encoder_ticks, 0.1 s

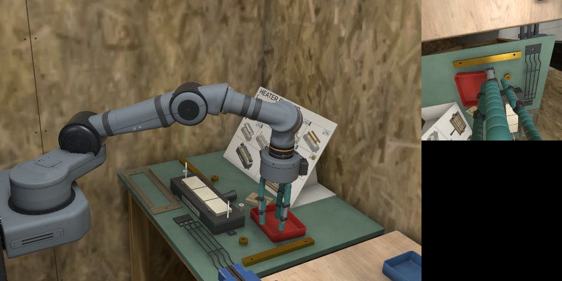R joints -32 65 63 42 -26 90 -3, 621 -182 94, 0 2 -100, -83 -56 -1, 47. Torso joints 796. Base. Camera -110 -1090 826, 46 79 -40, 87 -49 3
1681,2783,2760,2527,1754,3074,2015,47,796,0,0,2048

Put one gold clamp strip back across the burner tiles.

1719,2755,2818,2494,1760,3040,2067,47,796,0,0,2048
